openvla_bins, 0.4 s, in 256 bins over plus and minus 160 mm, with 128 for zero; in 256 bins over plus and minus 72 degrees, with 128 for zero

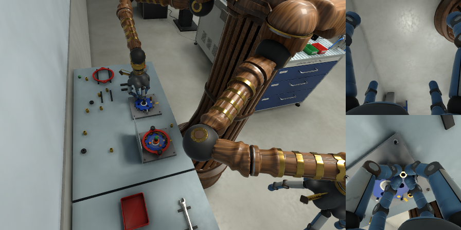R -210 -125 1204, -10 64 77, 87 -32 38, 14, tips 0 -18 178, 17 -1 178, 0 16 178, -17 0 178. L 447 308 650, -9 64 76, -85 -45 28, 195, tips 0 110 179, 110 0 179, 0 -110 179, -110 0 179. Base. Camera 1763, 9 -64 -77

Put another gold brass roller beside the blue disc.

129 117 114 128 129 129 32 128 125 129 132 129 129 128 131 129 124 128 130 128 128 128 128 128 128 255 128 128 128 128 128 128 128 128 128 128 128 128 128 128 128
